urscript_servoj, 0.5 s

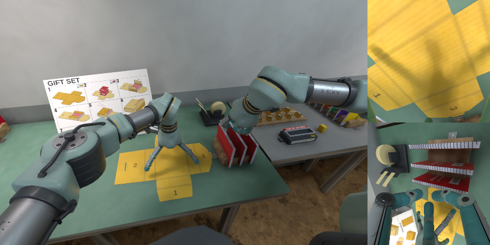R joints 114 75 -105 133 -139 98 71, 450 -377 178, 48 -11 -87, -62 66 -43, 16, tips 0 -20 144, 12 7 143, -12 7 143. L joints 86 -19 -97 45 -120 100 19, 527 -166 27, 0 0 -100, 97 -24 0, 142, tips 0 109 127, 94 -55 130, -94 -55 130. Torso joints 355. Base. Camera 105 -38 552, 72 -31 -62, -40 -92 0
servoj([1.9837, 1.3175, -1.8287, 2.3143, -2.4173, 1.7152, 1.2384]) # right
rq_move(226) # right
set_thumb([0.000, -0.020, 0.144]) # right
set_index([0.012, 0.007, 0.143]) # right
set_middle([-0.012, 0.007, 0.143]) # right
servoj([1.4924, -0.3274, -1.6956, 0.7858, -2.0909, 1.7394, 0.3380]) # left
rq_move(0) # left
set_thumb([0.000, 0.109, 0.127]) # left
set_index([0.094, -0.055, 0.130]) # left
set_middle([-0.094, -0.055, 0.130]) # left
set_torso([0.355])
set_base([0.000, 0.000, 0.0000])

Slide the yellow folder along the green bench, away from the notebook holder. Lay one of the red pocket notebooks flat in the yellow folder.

servoj([1.9638, 1.3202, -1.8338, 2.3187, -2.4310, 1.6987, 1.2533]) # right
rq_move(196) # right
set_thumb([0.000, -0.025, 0.146]) # right
set_index([0.022, 0.012, 0.147]) # right
set_middle([-0.022, 0.012, 0.147]) # right
servoj([1.4914, -0.3274, -1.6961, 0.7857, -2.0914, 1.7376, 0.3390]) # left
set_index([0.095, -0.056, 0.128]) # left
set_middle([-0.095, -0.056, 0.128]) # left
set_base([0.000, 0.000, 0.0003])
